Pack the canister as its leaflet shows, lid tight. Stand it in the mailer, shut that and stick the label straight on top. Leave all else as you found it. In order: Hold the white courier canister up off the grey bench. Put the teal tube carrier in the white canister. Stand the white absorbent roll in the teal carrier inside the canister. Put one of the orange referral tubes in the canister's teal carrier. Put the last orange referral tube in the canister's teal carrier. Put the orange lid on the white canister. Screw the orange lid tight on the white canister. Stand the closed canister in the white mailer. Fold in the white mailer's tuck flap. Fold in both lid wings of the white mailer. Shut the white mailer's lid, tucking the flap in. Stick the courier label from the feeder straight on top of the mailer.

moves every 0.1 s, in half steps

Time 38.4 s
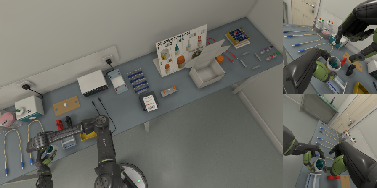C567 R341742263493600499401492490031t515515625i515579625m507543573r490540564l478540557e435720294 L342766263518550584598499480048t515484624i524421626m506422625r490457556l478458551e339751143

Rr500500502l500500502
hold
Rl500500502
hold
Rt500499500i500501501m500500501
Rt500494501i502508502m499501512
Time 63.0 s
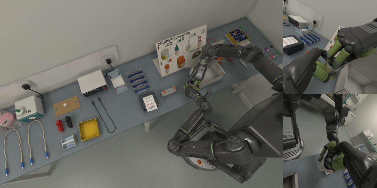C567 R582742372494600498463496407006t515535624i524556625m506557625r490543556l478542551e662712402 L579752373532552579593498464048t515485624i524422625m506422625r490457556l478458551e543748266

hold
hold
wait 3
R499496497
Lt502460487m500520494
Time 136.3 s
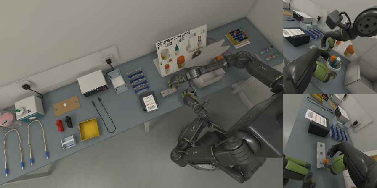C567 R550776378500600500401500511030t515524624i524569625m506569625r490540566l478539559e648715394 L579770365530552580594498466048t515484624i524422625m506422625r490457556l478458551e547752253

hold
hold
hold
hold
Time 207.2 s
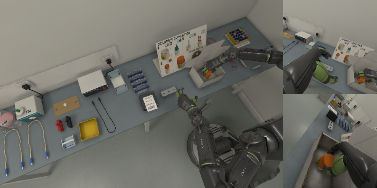C567 R618773405500600501402500480047t515515624i523576625m506580625r490543556l478542551e709708386 L558713338540564566585500448074t515498624i524408626m507409626r490460566l479461560e564662220

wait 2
R503500499
R503504499
R502506497
R501504498
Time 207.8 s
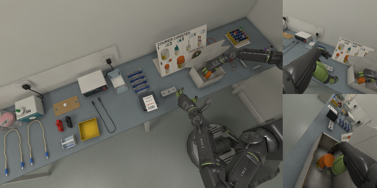C567 R618774405500600501402500480047t515515624i523576625m506580625r490543556l478542551e709708386 L558713338540564566585500448074t515498624i524408626m507409626r490460566l479461560e564662220

R503506499
R503506499
R503506499
R503496499
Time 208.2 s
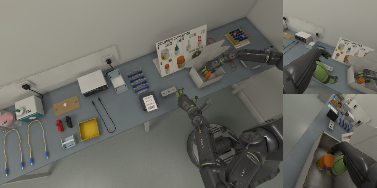C567 R617775405499600501402500480047t515515624i523576625m506579625r490543556l478542551e709709385 L558713338540564566585500448074t515498624i524408626m507409626r490460566l479461560e564662220

R503496499
hold
hold
hold
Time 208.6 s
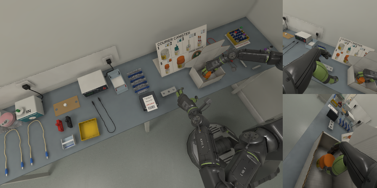C567 R617775405500600501402500480047t515515624i523576625m506579625r490543556l478542551e709709385 L558713338540564566585500448074t515498624i524408626m507409626r490460566l479461560e564662220

hold
Rt502524495i499490499m500487497
R503496499t500502500i500499500m500499500
Rt500498500i500502500m500502500
Rt500497500i500504500m500504500
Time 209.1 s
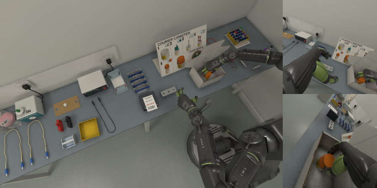C567 R618775405500600501402500480051t515513624i524577625m506581626r490543556l478542551e709709385 L558713338540564566585500448074t515498624i524408626m507409626r490460566l479461560e564662220

R504494498t500492499i500507500m500507500r500499502l500499501
R504488498t500494500i500507500r500498504l500498503
R503474499t500498500i500503500m500500499r500499503l501498506
R501458498t500502500m500497500r500499506l500499504
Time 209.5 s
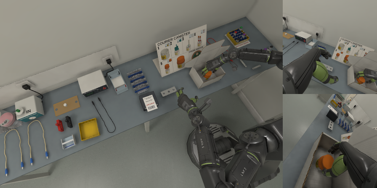C567 R618772405500600501402500480064t515507624i524584625m506587625r490541559l478540554e709708386 L558713338540564566585500448074t515498624i524408626m507409626r490460566l479461560e564662220

R501444498t500503500i500499500l500500502
R503436499m500498500r500500503l500500502
R503442499t500502500r500500502
R503458499r500500502e501474503
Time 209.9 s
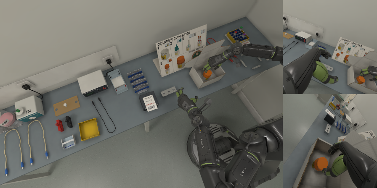C567 R618760405499600501402500480059t515509624i524584625m506583625r490541564l478540557e711702387 L558713338540564566585500448074t515498624i524408626m507409626r490460566l479461560e564662220

R503478499l501500501
hold
Rr500499501l500500501
Rl500499501
R504500498t500506500i500494500m500494500 L503498502t500493500i500504500m500506500
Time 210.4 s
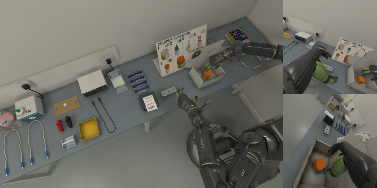C567 R618757405500600501402500480058t515510624i524584625m506583625r490540566l478540559e711700387 L558713338540564566585500448074t515498624i524408626m507409626r490460566l479461560e564662220

R515498495505500503500t500513500i500488500m500488500 L508496514503504502500t500487500i500510500m500512500
R531498495511500505500i500488500m500488500 L512496531509510505500t500487500i500510500m500512500
R554496493521500508500t500503500i500498500m500499500 L520494559513514510500t500489500i500510500m500512500
R572496490528500512500t501515497i499493499m500494498r500501498l500500499 L528490580515518514500t500490500i500511500m500512500
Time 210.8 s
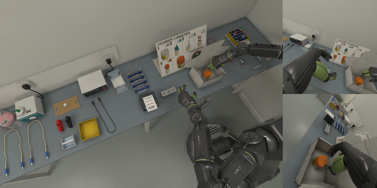C567 R624757405496599510402498480036t515521624i524572625m506572625r490540566l478539559e720698388 L561712346542562567582507443048t515484624i524420626m507422626r490460566l479461560e557671224

R578500491531500514500t500502500i500497500m500497500r500501500l501500500 L533486588515516518500t500492500i500511500m500506500
R573502491531500514500t500499500i500499500m500499500 L535484585513512522500t500498500i500507500m500504500
R563506492528500512500t501511497i500493498m500493498r500500499l500500499 L536482583510510522500t500498500e457656610
R550512495525498513500t500504500i500498500m500498500r500499500l500500501 L542480584506508525500t500495499i499504499m500505499r500500499l500500499e476640635
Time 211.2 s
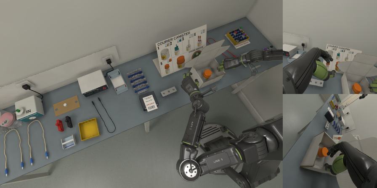C567 R639757404486593533402493479026t516527623i523568625m506569624r490541566l479539559e741696385 L567710365539562568573523436032t515478624i524430626m507430626r490460566l479461560e544700244

R538516500523498512500t501513497i499493499m500494499r500500498l500501498 L549476588505506531500t500498500i500501500m500501500r500501500l500499500e494608653
R524516503516500508500t499491502i500504501m500504502r500500501l500500501 L558478594500504535500r500500501l500500501e510576668
R512510503511500505500t499491502i501504501 L566474599496500537500r500500501l500500501e523542673
R506506501 L573474600494500541500e540510674
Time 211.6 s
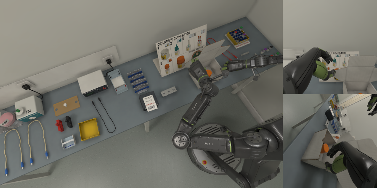C567 R644760405480587545403490478025t515528624i523568625m506568625r490540566l479539559e749700383 L579705386525571566563540433029t515475624i524431626m507431626r490460567l479461560e545717279

L575478600491500541500e550486661
L575482600486498543500e560470648
L574486598481498542500r500500499e571454637
L569494594480500541500
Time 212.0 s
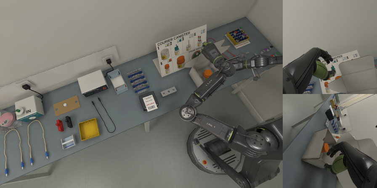C567 R644761405480587545403490478030t515525624i524569626m506569626r490540566l479539560e749700383 L595701408499582557547551428029t515476624i524431626m507431626r490460567l479461560e558711313

L560500583480502537500
L543502561483502527500
L525504536488502516500
L510504515496502507500
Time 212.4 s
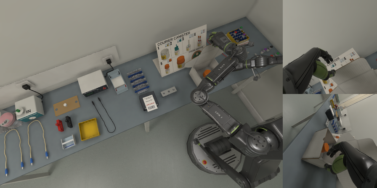C567 R644761406480587545403490478030t515524624i524569626m506569626r490540566l479539560e749700383 L604702422480587546535550421029t515476624i524431626m507431626r490460566l479461560e571703328

hold
hold
hold
L499498497500500500500
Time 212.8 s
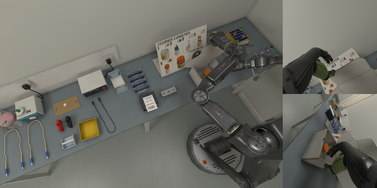C567 R644761405480587545403490478030t515524624i524569626m506569626r490540566l479539560e749700382 L604702423480586546534550421029t515476624i524431626m507431626r490460566l479461560e572703328

hold
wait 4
R498498496 L496498495
hold
R498498496
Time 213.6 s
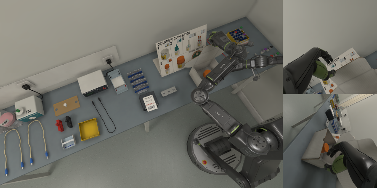C567 R644761405480587545403490478030t515524624i524569626m506569626r490540566l479539560e749700383 L604702422480586546534550421029t515476624i524431626m507431626r490460566l479461560e571703328

hold
hold
R496504502502500501500t500506500i500494500m500494500 L501506498t500495500i500507500m500506500
R495512509 L504516500500502500500
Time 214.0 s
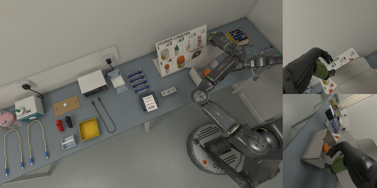C567 R643762406480587546403489478024t515527624i524566626m506566626r490540566l479539560e748701383 L604703422480586546534550421024t515473624i524435626m507434626r490460566l479461560e571703328

R492522514t500505500i500494500m500494500 L508530502t500495500i500507499m500506499
R490528517t500504500i500494500m500494500 L510538503504502500500t500496500i500507499m500506499
R491528515t500504500i500494500m500494500 L507536500511502505500t500496500i500506500m500505500e493528489
R493524512t500504500i500494500m500494500 L503532495515502507500t500496500i500505500m500504500e491524488
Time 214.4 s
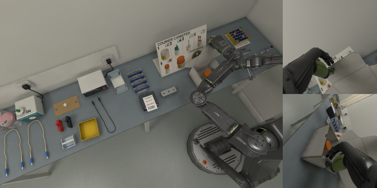C567 R642768410480587546403489478011t515532625i524558626m506559626r490540566l479539560e745703384 L606711424479583551532555423011t515468624i524443626m507441625r490460566l479461560e571708327

R495520509t500499500i500494500m500494500 L502522492516502505500t500496500i500505500m500505500
R495512504503500499500i500494500m500497500 L501516491511500505500t500496500i500506500m500505500
R497506501t501504499i499498499m500498499 Lt500495500m500505500
R500500500500500500500t501511497i499498498m500498498r500500499l500500499 L499502497502500501500t500499500i499503499m499500500
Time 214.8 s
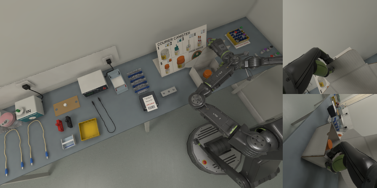C567 R641771411480586547403490478008t515532625i524553625m507556626r490540566l479539560e743705384 L606714423477579557530561427004t515465625i525445627m507447625r490460566l479461560e570712325

Rt502515496i499497498m499496498r500500497l501500497 Lt500495498i498505498m499501499l500500499
Rt501515496i499495498m499494497 Lt501490496i498507497m499503498r500500497l501500497
R499498497t501513496r500500497l501501497 Lt501487495i498508496m500505497
Rr500500497l501501497 L499500497t501488496i498508497r500500497l501500497
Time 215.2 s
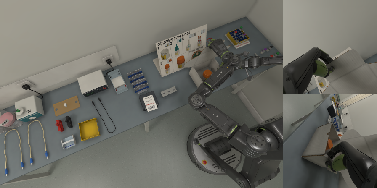C567 R641771411480586546403490477005t514534624i524553625m506557626r490540562l479540556e743705384 L606714423477579557530561427001t515463624i524447625m506447624r490460563l479461557e570712325

Rm500493497r500500497 Lm500505498r500500497l501500497
Rr500500497l500500498 Lr500500497
Lr500500497l500500498
R499500497r500501497l500500498 L500500496503500502500r500500497l500500498
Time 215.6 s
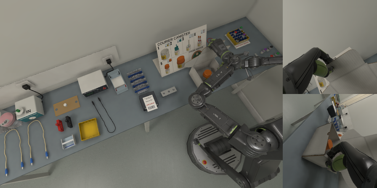C567 R641771411480586546403489477005t515535624i524553625m507557626r491540559l479540553e743705384 L606714423477579557530561427001t515463624i524447626m506447625r491460560l479461554e570712325

R499502497 L501500494508500502500
R499504497 L504504486519500507500r500499498l500499498
Rr499501499l500501499 L506508478532500513500
R499504497 L508512472543500517500e491544473
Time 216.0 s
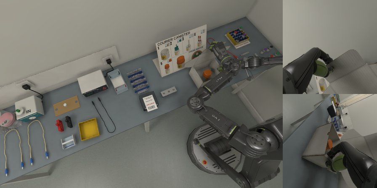C567 R641771411480586546403489477005t514535624i524553625m507556626r490541557l479540552e743705384 L607715420472566570525575439001t515463624i524447626m506447625r491460557l479460552e569717322

L509516470550498521500r499499499l500499499e493548473
Rt502512496r500501499l500501499 L509522470552498522500e500554472
L509528470552500522500e507554474
L509538470549500520500t501490497r500498499l500499499e509548477
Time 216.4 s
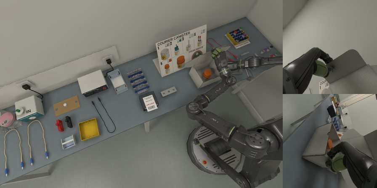C567 R641771411480586546403489477005t514535624i524553625m507556626r490542556l478542551e743705384 L610718414464530588512595473002t515462623i524445626m506446625r490459557l478459551e568728316

L510548468543500517500e513544482
L507558474531500514500i497511496
L504560482520500510500
L502548489511500505500i498508497m499506497
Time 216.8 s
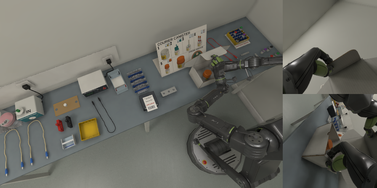C567 R641771411480586546403489477005t514534624i524553625m507556625r490542556l478542551e743705384 L612728409463507592503600493000t516461623i523448625m506447625r490457556l478458551e572736313

L499532495
L497516498
hold
hold
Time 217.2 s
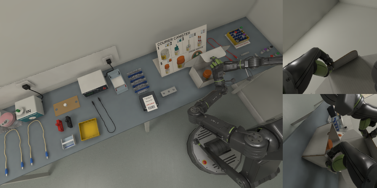C567 R641771411480586546403489477005t514534624i524553625m507556625r490542556l478542551e743705384 L612731409463506593502600494000t515461624i524448625m505447624r490457556l478458551e573738312

L497502498
Lt500493498i499505498m500504498
L496502500t500498499i500502499m500501499
L495506501498498499500t500501500i500499500m500499500
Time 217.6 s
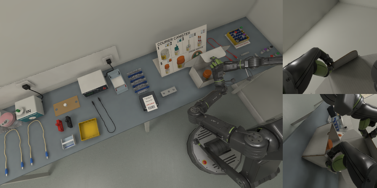C567 R641771411480586546403489477005t514534624i524553625m507556625r490542556l478542551e743705384 L612731409463506593502600494000t515462624i524447625m506447624r490457556l478458551e573738312

L493514503492498498500t500503500i500497500m500497500
L492522505487498494500t500505500i499495500m500495500
L490532508477500491500t500513500i499485499m500485500r500502504l500502504
L492538514470500489500t500510501i501483499m500484500r500501504l500501503e496496500
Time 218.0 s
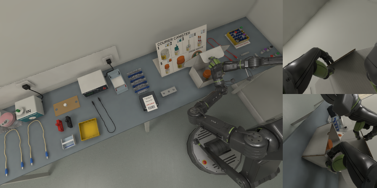C567 R641771411480586546403489477005t514534624i524553625m507556625r490542556l478542551e743705384 L611738411463520591508598481021t515471624i524434625m506435625r490459558l478459553e573739311

Rt503512496i499496498m499493496r500501500 L489536519468500487500i499485498m500486499r500502507l501502506e495492504
L490530520471500487500t500503500m501493499l500500503e498492503
L496516507480500490500t500501500m501498500r500500503l500500503
L502502489i500503501m501502501r500500502l500500502
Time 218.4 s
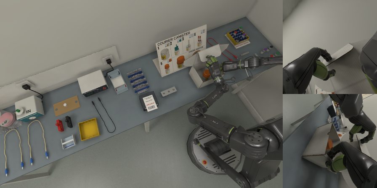C567 R641771412480586546403489477005t515534624i524553624m506556625r490543556l478542551e743705384 L610743413465539585515592464038t515475624i523424624m506422625r490459564l478460557e572738312

L513492463500500500500i501506501m500505500r500500502
L524486442503500502500i501506501m500507500r500500502
L528488431500500500500i500505501m500507500l501500501e491512480
L529494429496500500500i500504500m500506500r500500501e493510481
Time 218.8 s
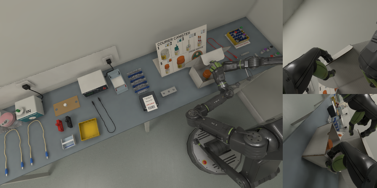C567 R641771411480586546403489477005t515534624i524553624m506556625r490543556l478542551e743705384 L615742401465539585515592464032t515476624i524429626m507428625r490459566l479460559e570740308

L523496444494500499500i500504500m500505500l500501501e497508486
L514496462i500502500l500501501
L505498480i500499500m499500500
L502496492500500500500m500499500
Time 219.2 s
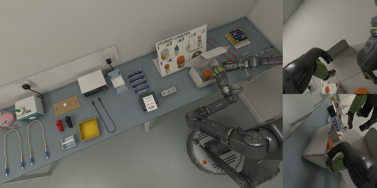C567 R641771411480586546403489477005t515534624i524553624m506556625r490543556l478542551e743705384 L617742394465541584515591462029t515475624i524431625m506432625r490460566l479461560e570742305

L501496498i500499500
Lm500499500
hold
hold
Rt501506499i499498500m500496499 L499498490499500497500
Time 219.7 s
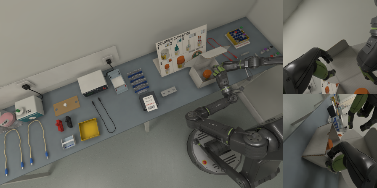C567 R641771411480586546403489477005t515534624i524553625m506556625r490543556l478542551e743705384 L618742394465541584516591462029t515475624i524431626m506431625r490460566l479461560e570742305

R502500497t500501500i500499500m500499500 L496498484498500496500
Rt500498500i500502500m500502500 L484498476492502490500
R501502498t500496500i500504500m500504500 L469496470486504480500
Rt501489500i500514500m500512500r500499502l500499501 L444492468479504469500e446470453
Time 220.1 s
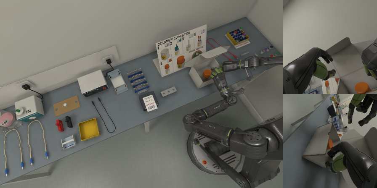C567 R641772412480586546403490478012t514531624i524557625m507560625r490543556l478542551e743705384 L613742389472552581525585454029t515475624i524431626m506431625r490460566l479461560e566741301

Rt501491500i500514500m500512500r500500504l500498505 L426488471474506461500e433452441
R499488495t500495500i500510500m500507500r500499504l500499504 L411482481473506456500e429438431
R500476493l501498504 L405476491475506452500e434428427
R504462493496504502500r500497504l501499504 L402474499476504450500e442422430
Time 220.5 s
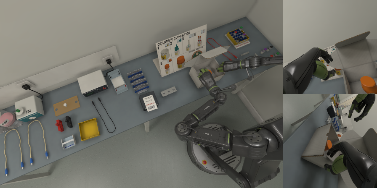C567 R641768411480587546403489478031t515524624i524569625m507569625r490542561l479539556e744704384 L593739386497572569548562438030t515475624i524431626m506430625r490460566l479461560e551728286

R510454495490510505500r500498505l501499504 L402472508479504450500
R515454495481518512500e525480494 L407472518480504448500
R519456500472526518500 L415476528483506447500
R526460504466532521500r500500501 L428484538486506447500
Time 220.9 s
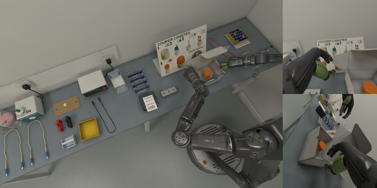C567 R644759410477591534403477496030t515524624i524569625m507569625r490540565l479539559e750701382 L574735391529576558564530429030t515475624i524431626m506430625r490460566l479461560e543714275

R531462507463536522500 L440490548488506446500
R536464510461538521500 L459498552490508452500
R538464511461538521500 L473504549493506458500
R538462514461540521500 L487506537495504469500e508498537
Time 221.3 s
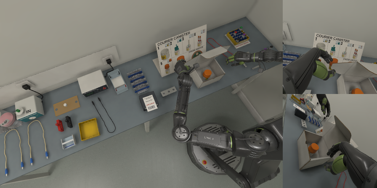C567 R652751412469594514412466532030t515524624i524569625m507569625r490540566l479539559e759701378 L566734402557565551565502424030t515475624i524431626m506430625r490460566l479461560e544711280

R540462519463542519500 L495508523497504482500e507498527
R539460524464542520500 L500502512498502492500
R537460527464542520500 L502502501499500497500
R531462533465542519500
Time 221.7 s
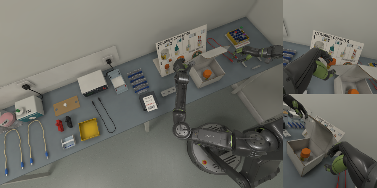C567 R660743418457590500433468567030t515524624i524569625m507569625r490540566l479539559e767701373 L566735404561562549564497423030t515475624i524431626m506430625r490460566l479461560e544711284

R526462542467544520500
R519464546466544521500 L501498498
R509468550466542521500
R497476552467540524500
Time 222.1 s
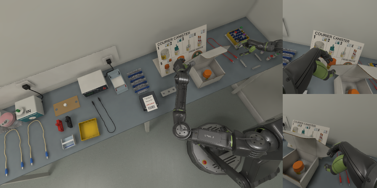C567 R662735428441581493463480591030t515524624i524569625m507569625r490540566l479539559e767701372 L566735404561562549564497423030t515475624i524431626m506430625r490460566l479461560e544711284

R486486554467538527500
R477498549467532527500
R472506542471528525500
R475508529479520520500e468508518
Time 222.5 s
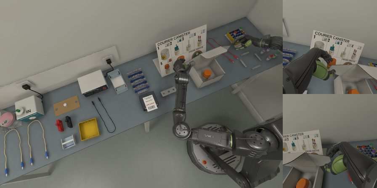C567 R656735439425566491487499599030t515524624i524569625m507569625r490540566l479539559e761704376 L566735404561562549564497423030t515475624i524431626m506430625r490460566l479461560e544711284

R482508515487512513500e479506511
R492502505496506507500
R498500499
R501498498500500500500
